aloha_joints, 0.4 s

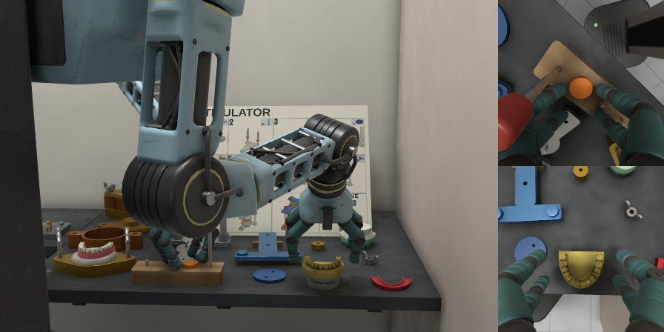R joints -17 0 -1 116 16 -78 52, 401 -168 63, 35 28 -89, 62 -79 0, 82, tips 19 -49 131, 19 49 131, -19 50 131, -19 -50 131. L joints 70 19 -121 110 -124 64 -89, 273 37 40, 0 0 -100, -97 23 0, 33, tips 18 25 131, 19 -25 131, -19 -24 131, -19 25 131. Torso joints 873. Base. Camera -428 -743 398, 73 65 -19, 66 -75 -1
[1.218, 0.330, -2.111, 1.922, -2.171, 1.125, -1.549, 0.30, 0.018, 0.025, 0.131, 0.019, -0.025, 0.131, -0.019, -0.024, 0.131, -0.019, 0.025, 0.131, -0.296, -0.001, -0.018, 2.023, 0.281, -1.355, 0.911, 0.73, 0.019, -0.049, 0.131, 0.019, 0.049, 0.131, -0.019, 0.050, 0.131, -0.019, -0.050, 0.131, 0.873, 0.000, 0.000, 0.000]

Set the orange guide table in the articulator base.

[1.216, 0.328, -2.112, 1.920, -2.173, 1.124, -1.549, 0.24, 0.018, 0.022, 0.131, 0.019, -0.020, 0.130, -0.019, -0.020, 0.130, -0.019, 0.020, 0.130, -0.294, -0.001, -0.017, 2.021, 0.282, -1.357, 0.911, 0.73, 0.019, -0.049, 0.131, 0.019, 0.049, 0.131, -0.019, 0.050, 0.131, -0.019, -0.050, 0.131, 0.873, 0.000, 0.000, 0.000]
